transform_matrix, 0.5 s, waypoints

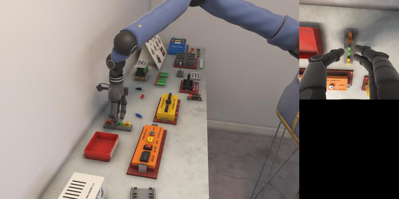R 905 -8 56, 0 0 -100, -11 -99 0, 26, tips 0 -25 177, 15 23 178, -15 23 178. Base. Camera 711 946 670, 5 -88 -47, -100 -8 4
matrix: 0.994 -0.112 -0.002 0.905 -0.112 -0.994 -0.003 -0.008 -0.002 0.003 -1.000 0.056; gripper: 0.026; thumb: 0.000 -0.025 0.177; index: 0.015 0.023 0.178; middle: -0.015 0.023 0.178
base: 0.000 0.000 0.000

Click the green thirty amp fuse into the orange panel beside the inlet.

matrix: 0.993 -0.115 0.000 0.904 -0.115 -0.993 -0.002 -0.009 0.000 0.002 -1.000 0.042; thumb: 0.000 -0.025 0.176; middle: -0.015 0.023 0.177
